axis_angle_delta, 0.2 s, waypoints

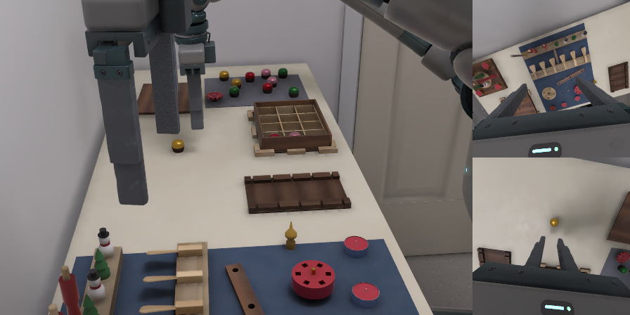R 655 -143 71, -1 0 -100, 18 -98 0, 32. L 583 432 302, 0 0 -100, 0 -100 0, 128. Base. Camera 438 910 563, 11 -87 -48, -99 -12 -3

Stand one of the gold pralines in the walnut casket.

right position: 4.0 0.7 -1.7; rotation: -0.11 -0.99 -0.04 0.8
left position: 0.0 0.0 0.0
base: 0.0 0.0 0.0
